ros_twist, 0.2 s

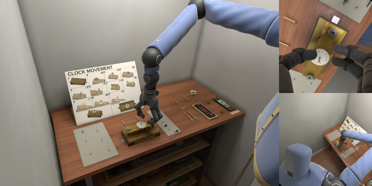R 649 -105 963, 2 2 -100, -99 16 -1, 32, tips 0 -30 158, 15 25 160, -15 25 160. Base. Camera 293 613 1630, 42 -74 -53, -86 -52 4

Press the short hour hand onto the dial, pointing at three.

twist: {linear: {x: -0.082, y: -0.125, z: -0.006}, angular: {x: -0.02, y: -0.01, z: 1.81}}
gripper: {position: 0.024}
thumb: {thumb_x: 0.000, thumb_y: 0.019, thumb_z: 0.002}
index: {index_x: 0.000, index_y: -0.007, index_z: 0.000}
middle: {middle_x: 0.000, middle_y: -0.008, middle_z: -0.001}
cmd_vel: {linear: {x: 0.000, y: 0.000}, angular: {z: 0.00}}
